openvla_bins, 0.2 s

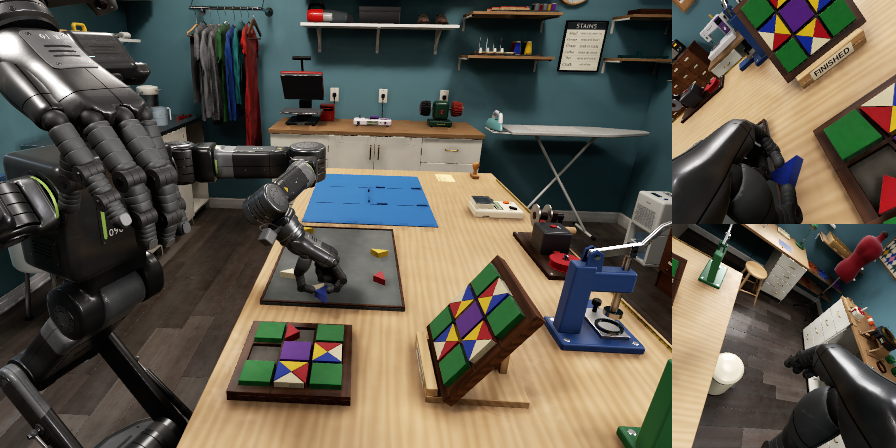R -177 -11 356, -2 93 36, 91 17 -38, 96, tips 15 -12 123, 21 106 124, 4 106 125, -13 107 122, -28 104 102. L -31 148 932, 3 93 36, -100 2 4, 11, tips 18 -28 107, 18 -64 108, 6 -44 69, -10 -41 61, -21 -40 55. Camera 540, 2 -93 -36

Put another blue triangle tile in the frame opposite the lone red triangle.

128 128 128 128 128 128 255 128 128 128 128 128 128 128 128 128 128 128 128 128 128 128 119 142 94 129 129 130 21 128 128 128 128 128 128 128 128 128 128 128 128 128 128 128
